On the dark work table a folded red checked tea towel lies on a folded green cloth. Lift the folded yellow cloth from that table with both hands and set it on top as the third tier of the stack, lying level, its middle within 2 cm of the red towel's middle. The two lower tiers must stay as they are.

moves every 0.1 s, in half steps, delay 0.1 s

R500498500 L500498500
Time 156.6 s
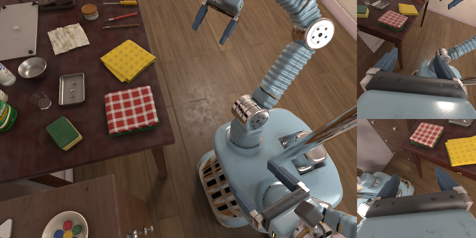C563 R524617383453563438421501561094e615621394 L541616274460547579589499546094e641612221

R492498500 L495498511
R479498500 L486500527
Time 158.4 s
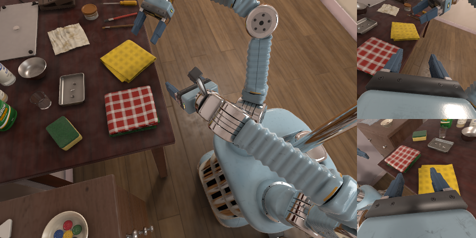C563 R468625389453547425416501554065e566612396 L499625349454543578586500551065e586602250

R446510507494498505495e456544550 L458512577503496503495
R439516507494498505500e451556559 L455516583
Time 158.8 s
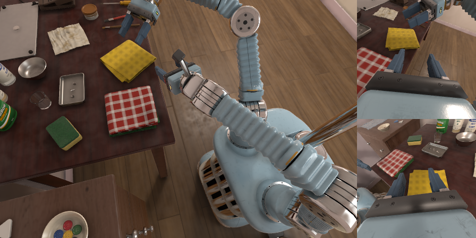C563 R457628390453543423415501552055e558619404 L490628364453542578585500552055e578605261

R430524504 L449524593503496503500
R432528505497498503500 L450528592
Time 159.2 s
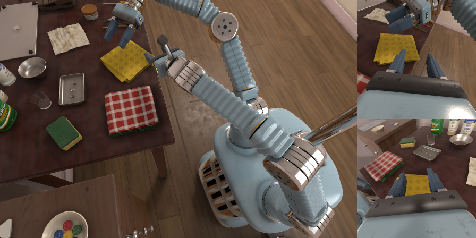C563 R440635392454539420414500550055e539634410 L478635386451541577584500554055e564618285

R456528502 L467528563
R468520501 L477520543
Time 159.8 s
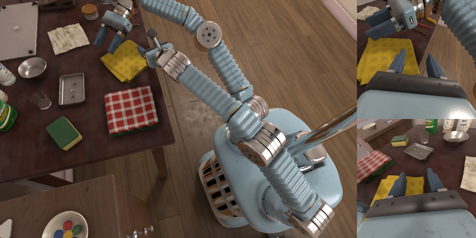C563 R431642392454539420414500550055e530641409 L472641398451540577584500554055e558630297

hold
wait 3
R504492499 L505494497
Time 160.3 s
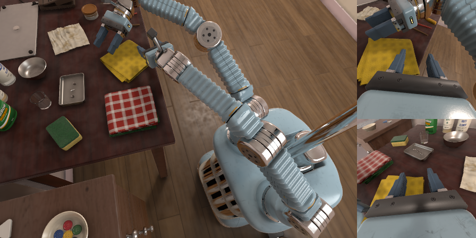C563 R431642392454539420414500551055e530641409 L472641398451540577584500554055e558630297

R507492498
hold
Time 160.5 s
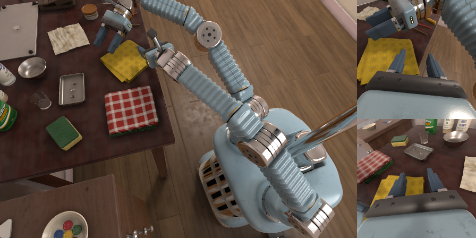C563 R432641392454539420414500551055e530641409 L472641398451540577584500554055e558630297

R502496499
hold
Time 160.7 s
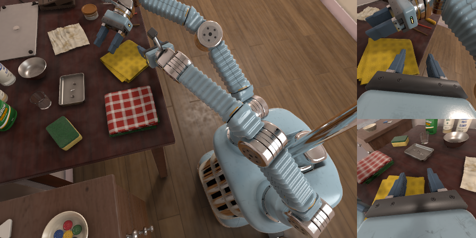C563 R432641392453539420414500551055e531641410 L472641397451540577584500554055e558630297

hold
R503500497502502499500 L502502494
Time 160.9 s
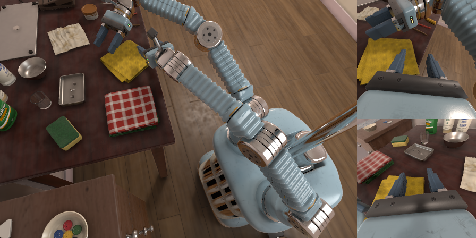C563 R432641392454539420414500551055e530641409 L472641397451540577584500554055e558630297

R502506494507506496500 L503506490496498499500
R502512492513508491500 L504510487495498496500
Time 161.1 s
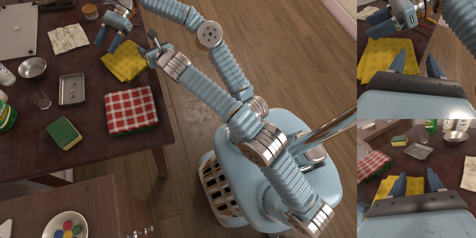C563 R432642392453540421414500551055e531640409 L472642397451540577584500554055e558629297

R502512494515510490500 L505510489493498496500
R502514494517510491500 L501514490493498496500
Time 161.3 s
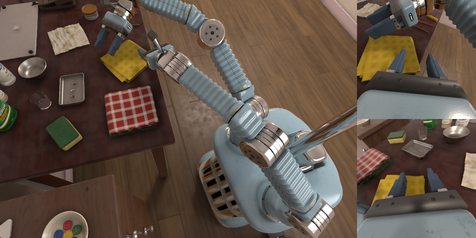C563 R432643391452546425416501554055e532638409 L472643396451543576584500554055e559629297

R502514494517510491500 L502516494493500496500
R501518496514510489500 L502518494495500496500
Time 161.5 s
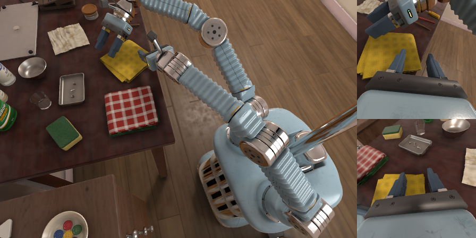C563 R432645391451552430418500557055e534636408 L472645395451546574584500555055e559629297

R503520497511508493500 L501520496497498497500
R502520499507504496500 L503520497
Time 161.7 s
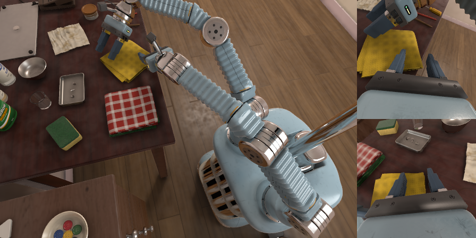C563 R431648390451557434420501560055e535633407 L472647395452548574584500555055e559629297

R502518499502500499485 L503520497498500499485
R503512497500500500500 L501512498
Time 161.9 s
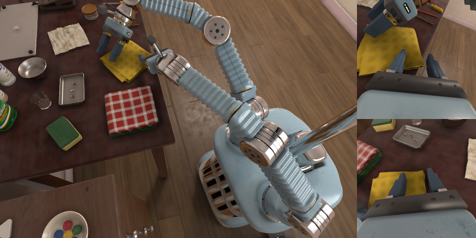C563 R432650390451559436421500561053e536632406 L472650395452548573583500555054e559629297

R505506497500500500481 L501506498500500500490
L501504498500500500490
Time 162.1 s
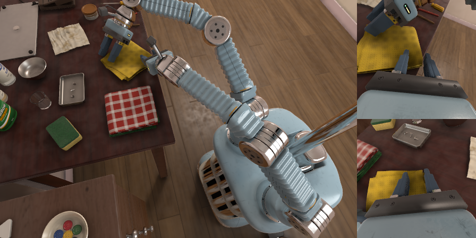C563 R432651390451558435421500561034e536632407 L472651394451548573583500555037e559629297

R502502499502500501490 L501504498500500500490
R502504499502500501490 L500504500499500498490
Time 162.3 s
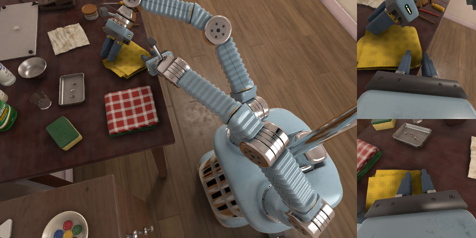C563 R432651390451558435420500561021e537632407 L471651394451548573583500556027e559629297

R504504499500500500491 L501504498499500498490
R502504499500500500491 L500504500499502498490
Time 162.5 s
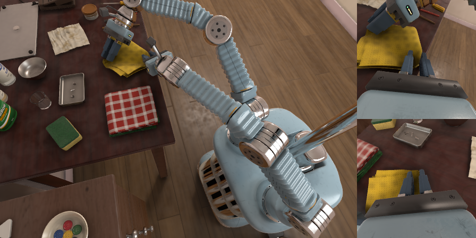C563 R433651390451558435420500561010e537632407 L471651394451548573583500556018e558629297

R502504499502500499495 L500504500501502498491
R502504499502500499495 L501504498500500500494
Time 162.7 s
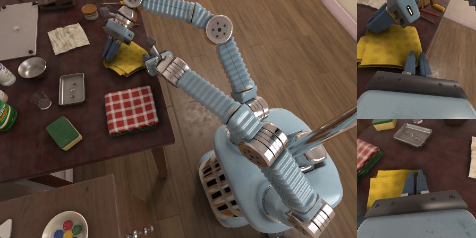C563 R433651390450558435421500561005e538632407 L471651394452548573583500555011e558629297

R503500497 L501500498498500499495
R502492499 L501492498
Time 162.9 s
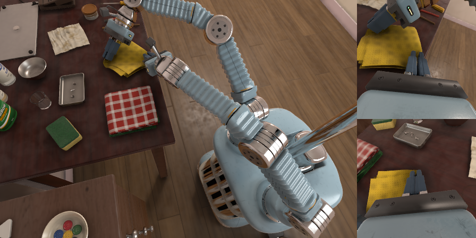C563 R433651390450558436421500561004e538631407 L471651394452548573583500555007e558629297

R502482499 L501482498
R503470497500500500490 L504472499
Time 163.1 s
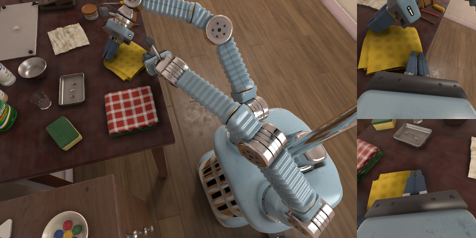C563 R433650390451559436421500561004e538632407 L471650394452549573583500555007e558630297

R503466497500500500500 L504468501
R502474499 L502476499
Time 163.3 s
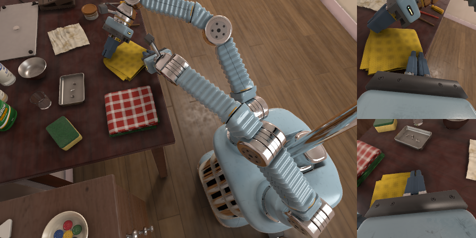C563 R433647389451559436421500561002e537631406 L471647394452549573583500555007e558630297

L502488499
hold
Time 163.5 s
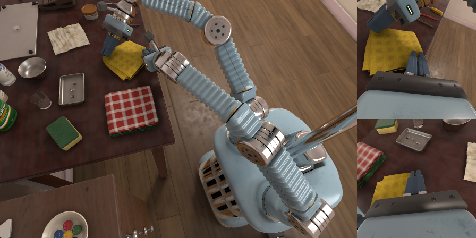C563 R433645390451559436421500561002e536631405 L471646394452549573583500555007e558631298

hold
hold
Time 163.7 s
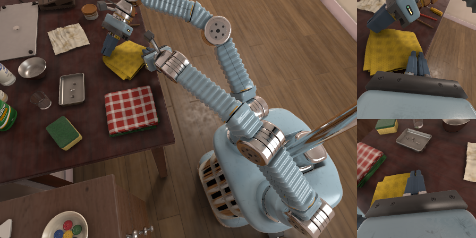C563 R433645389451559436421500561002e536631405 L471645394452549573583500555007e558631298

R503476497 L503478497502500501500
R504456493 L503456490503500503500
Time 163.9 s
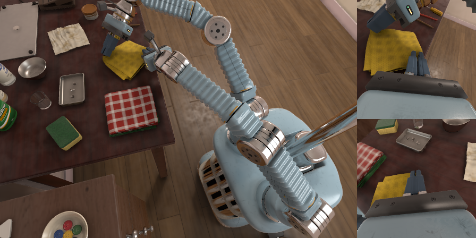C563 R433645389451559436421500561002e536631405 L471645394452549573583500555007e558631298

R506434481499502502500 L505434476505502504500
R507422469498506501500 L508422459507506504500
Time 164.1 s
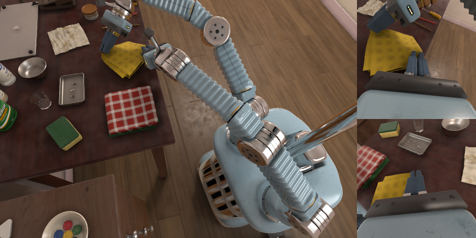C563 R433640389451559436421500561002e535631404 L471640393451547574584500555007e558631298

R512428451499514502500 L512430433503514503500
R516444438500522500500e559434463 L516444411499522502500
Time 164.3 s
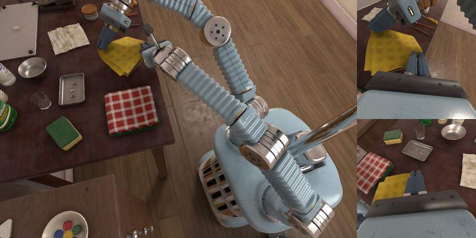C563 R433632385449558437422500563002e534629402 L472632388453545576585500553007e558628295

R520462433500530500500 L517464399496528499500
R520476433500532500500 L517478394494532498500
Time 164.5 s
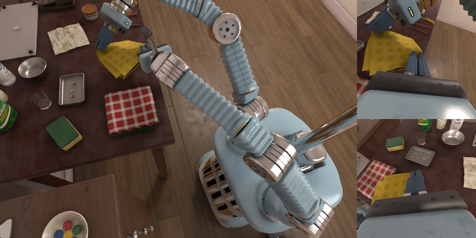C563 R435627378443558442429500570002e540622398 L473627378460545579589501545007e558623286

R518488430501534498500 L515488392492536498500
R520492427502536499500 L514492389492538498500
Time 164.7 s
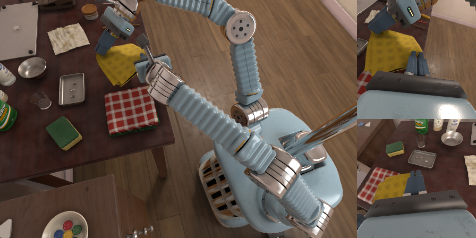C563 R437625371437558449437500578002e549613391 L474625367469547583594501534007e557620277

R522496427502536499500 L516496388493538496500
R521500429502534499500e549460391 L517502386493536496500
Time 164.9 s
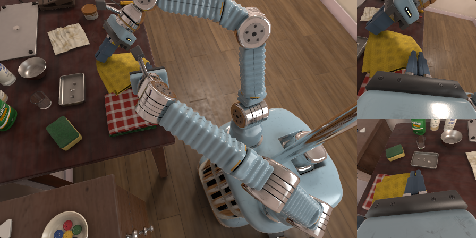C563 R439625363431559458449500586002e556606381 L476625355481550585598501521007e554620270

R520506431501530498500 L516510390494530498500
R520512433500524500500 L514518396494526498500
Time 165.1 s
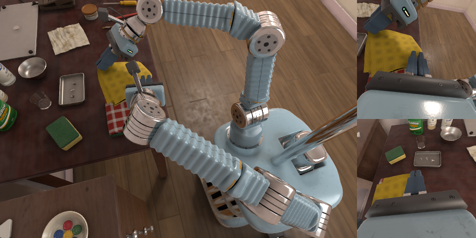C563 R441626356427560467459500591002e562601368 L477625343492552585600501509007e551622264

R518526445500516500500 L513530412496518499500
R514540458501508498500 L509542434498510499500
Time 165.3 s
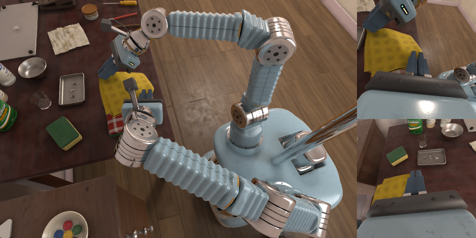C563 R442628349424560473467500594002e566600359 L478627333499553585600501501007e550623258

R509546476 L508550461
R505546489e502500507 L506548481
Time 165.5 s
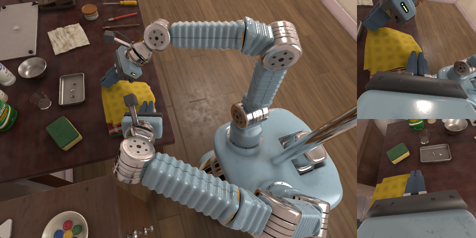C563 R443633345424560475469500595002e568599355 L479633327501553585600501498007e551621252

R503536497e500500515 L504538495
R502524499e499500510 L502524499
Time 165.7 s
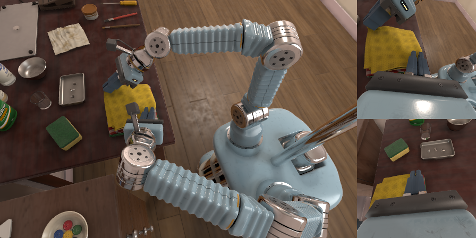C563 R444638344424560475469500595002e568599355 L479638326501554584600500498007e553620249

R502512499e499500504 L501510498
Re499500502
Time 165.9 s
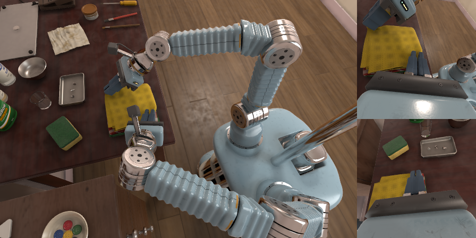C563 R444640344424560475469500595002e568599356 L479640326501554584600500498007e553620248

L502498499
hold
hold
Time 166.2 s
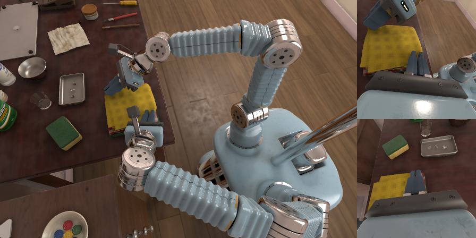C563 R444641344424560475469500595002e568599356 L479641325501554584600500498007e553620248

R502496501500500500516 L503496497500500500511
R499494502500500500534 L505494497500500500529
